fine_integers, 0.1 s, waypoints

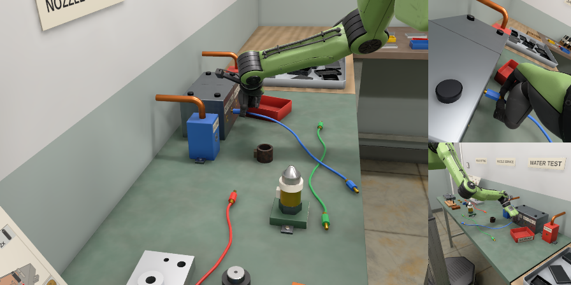R 342 -555 904, 17 -9 -98, -30 -95 4, 0, tips 16 37 106, 19 55 108, 6 45 62, -10 44 55. Base. Camera 390 636 1417, 3 -89 -45, -100 -1 -5
34232,-55513,90363,30289,-4537,2803,0,1624,3685,10559,1858,5541,10825,647,4539,6247,-995,4371,5529,0,0,0

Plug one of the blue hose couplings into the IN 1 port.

34681,-55575,90441,30169,-4416,2787,0,1863,4714,10050,2142,4245,10030,649,4471,6269,-994,4379,5532,-9,0,-6
